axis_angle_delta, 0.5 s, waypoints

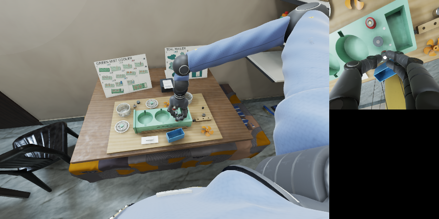R 582 -258 932, 0 0 -100, -58 -81 0, 8, tips 0 -16 177, 15 12 176, -15 16 179. Base. Head -18 50. Camera 129 -31 1593, 61 -19 -77, -30 -95 0

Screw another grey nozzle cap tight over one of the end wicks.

position: 0.0 -0.2 -0.4; rotation: 0.01 0.00 -1.00 55.1; gripper: 0.8; thumb: 0.0 0.0 0.0; index: 0.0 0.5 0.4; middle: 0.0 -0.4 -0.1
base: 0.0 0.0 0.0
head: -0.1 0.0
